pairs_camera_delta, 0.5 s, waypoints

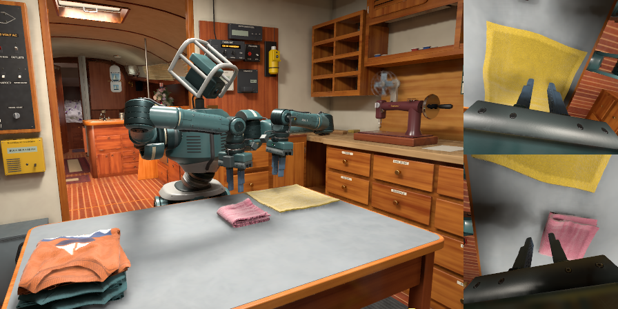R 13 112 1081, 3 99 16, 78 8 -62, 32. L 174 68 1211, -4 99 15, -45 -15 88, 29. Base. Camera 1165, -2 -99 -16

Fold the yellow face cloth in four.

R: position x=-84 y=+11 z=+32 rotation rx=+0.3 ry=+25.3 rz=+4.3 grip=-4 | L: position x=-55 y=+35 z=-10 rotation rx=+1.1 ry=+0.2 rz=-1.5 | base forward=+0 left=+0 turn_left=+0.0
